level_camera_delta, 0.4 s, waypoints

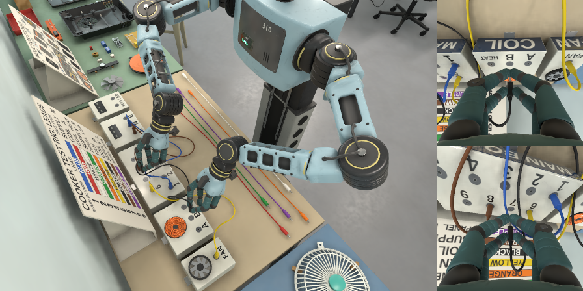R -197 797 519, -34 85 -40, 75 -1 -66, 0, tips 19 -7 131, 19 6 131, -19 12 132, -19 -10 131. L -32 798 379, -43 85 -31, 55 -3 -83, 0, tips 19 6 131, 19 -6 131, -19 -11 132, -19 11 131. Base. Camera 912, 3 80 60, 100 -4 0

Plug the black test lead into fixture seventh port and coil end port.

R501529500497500502500t500503498i500493497m500491497r500508497 L500531500501501502500t500496499i500506497m500509497r500491497 B500500500
